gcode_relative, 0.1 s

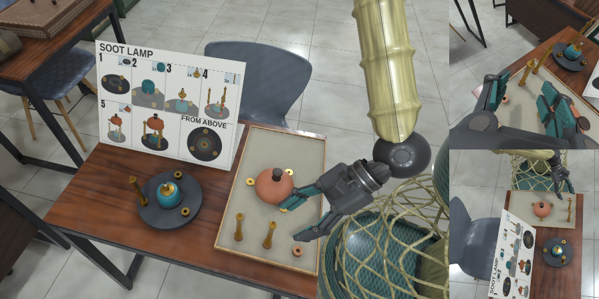R 453 310 116, 52 48 -71, 68 -74 0, 62. Camera 472 605 671, 28 -56 -78, -90 -44 -1

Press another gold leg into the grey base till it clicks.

G91 G1 X5.3 Y4.7 Z-5.6 A0.0 B0.0 C0.3 S62.4
